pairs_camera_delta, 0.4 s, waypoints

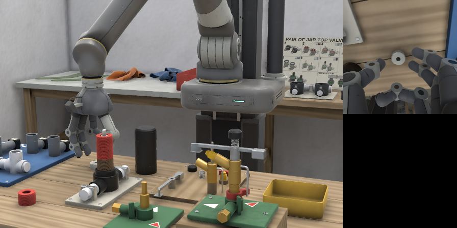R -215 99 1479, 0 98 21, -81 -12 57, 49, tips 0 -44 176, 30 32 178, 0 29 178, -30 -25 119. Camera 456, -1 -98 -21

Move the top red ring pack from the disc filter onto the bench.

position x=+4 y=-113 z=-43 rotation rx=-0.3 ry=-0.5 rz=+0.0 grip=+11 thumb thumb_x=+0 thumb_y=+0 thumb_z=+0 index index_x=+0 index_y=+0 index_z=+1 middle middle_x=+0 middle_y=+12 middle_z=+0 ring ring_x=+0 ring_y=+0 ring_z=+0
